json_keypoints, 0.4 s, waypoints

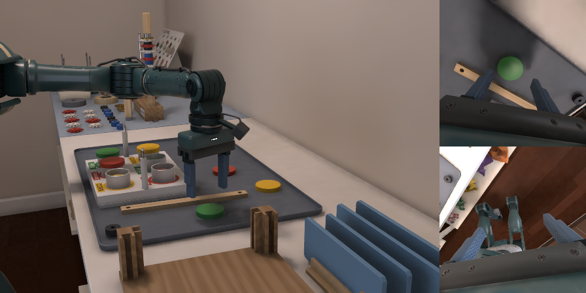R 269 -174 296, -1 0 -100, 0 -100 0, 110. L 559 217 65, -1 0 -100, -58 -82 1, 71. Base. Camera 860 -734 448, -26 92 -29, 96 27 -2
{"right": {"points": [269.8, -174.7, 416.1, 269.1, -109.5, 296.2, 269.0, -239.5, 296.0]}, "left": {"points": [560.7, 217.6, 185.2, 532.6, 180.3, 65.7, 585.2, 254.4, 64.8]}, "base": [0.0, 0.0, 0.000]}

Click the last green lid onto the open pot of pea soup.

{"right": {"points": [269.5, -174.8, 416.0, 268.9, -109.6, 296.1, 268.8, -239.6, 295.9]}, "left": {"points": [562.4, 221.0, 138.1, 535.9, 184.0, 18.1, 588.4, 258.2, 18.1]}, "base": [-0.2, -0.1, 0.000]}
